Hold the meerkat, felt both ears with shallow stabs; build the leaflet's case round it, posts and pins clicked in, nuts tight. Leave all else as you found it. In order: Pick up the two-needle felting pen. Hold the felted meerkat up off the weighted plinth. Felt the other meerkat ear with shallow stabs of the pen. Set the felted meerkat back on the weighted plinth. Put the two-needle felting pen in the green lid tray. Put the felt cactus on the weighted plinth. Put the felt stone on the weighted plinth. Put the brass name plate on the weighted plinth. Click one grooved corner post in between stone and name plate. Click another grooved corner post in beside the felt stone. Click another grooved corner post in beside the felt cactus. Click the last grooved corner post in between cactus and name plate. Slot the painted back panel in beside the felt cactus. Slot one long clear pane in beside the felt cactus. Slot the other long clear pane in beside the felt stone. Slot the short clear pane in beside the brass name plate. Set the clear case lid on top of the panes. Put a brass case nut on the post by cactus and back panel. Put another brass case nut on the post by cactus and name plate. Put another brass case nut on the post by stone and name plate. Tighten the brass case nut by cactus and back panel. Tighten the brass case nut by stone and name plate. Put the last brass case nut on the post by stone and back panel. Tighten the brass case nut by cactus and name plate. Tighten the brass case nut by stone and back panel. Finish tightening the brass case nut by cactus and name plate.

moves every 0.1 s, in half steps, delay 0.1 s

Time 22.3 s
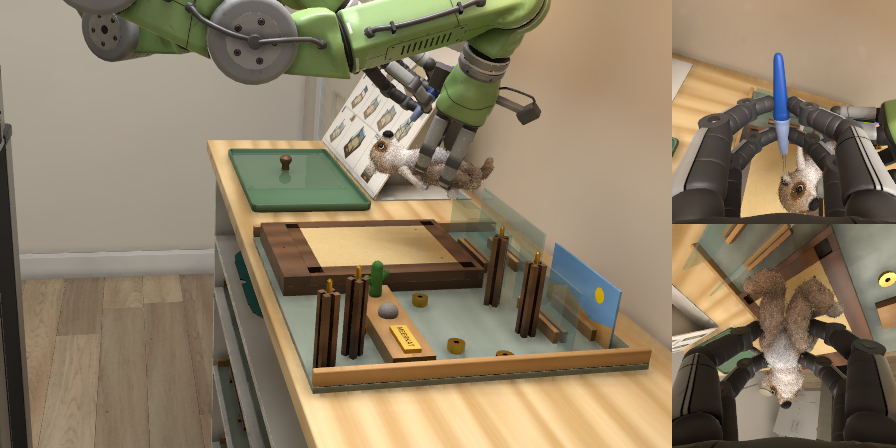C520 R539574510481591537466529410040t518474646i518529647m482522646r482478646e477531472 L536556533578562511534473410008t518509646i518484646m482487646r482511646e420542557

L484514491
L489510491t500482491m500531482
L496500498
L505490507
L510484510
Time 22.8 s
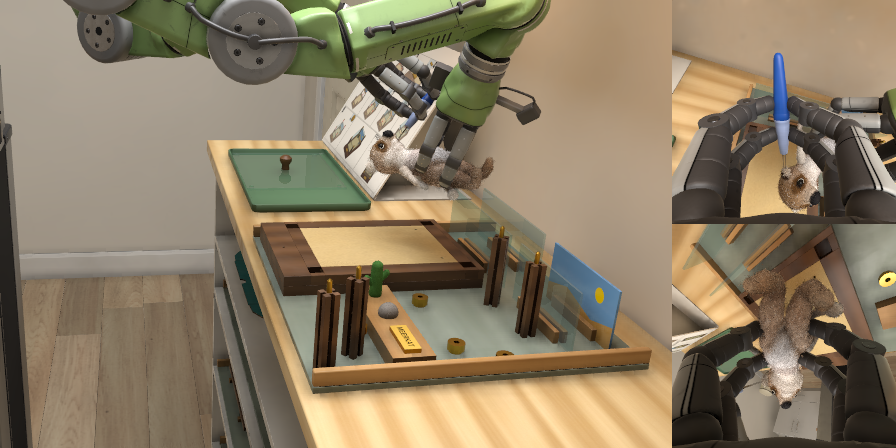C520 R539574510481591537466529410040t518474646i518529647m482522646r482478646e477531472 L534558532578562511534473410008t519509646i518484646m482487646r482511646e419543558

L507488507
Li500527488
L491506494
L483514490
L487510492t500483492m500530483
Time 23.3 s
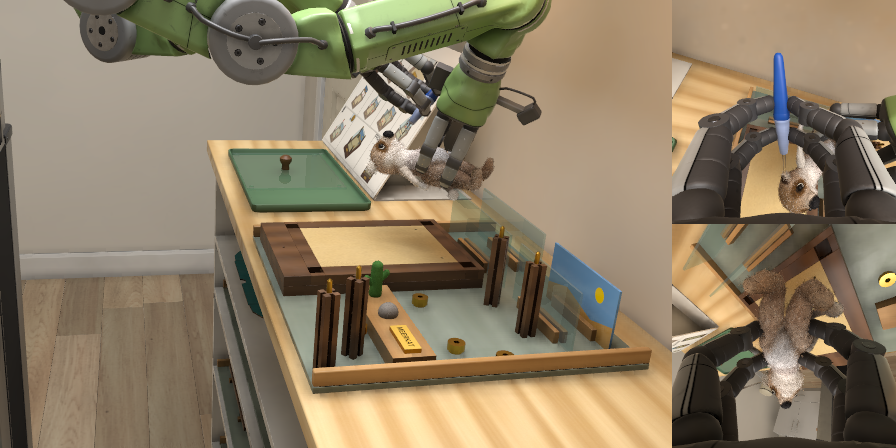C520 R540574510481591537466529410040t518474646i518529647m482522646r482478646e477531472 L535557533578562511534473410009t519509646i518484647m482487646r482511646e420542557

L496500498i500526488r500472484
L505492507
L511484512i500525489m500529484
L507486507t500484492i500524489r500473485
L501494502i500524490m500528485
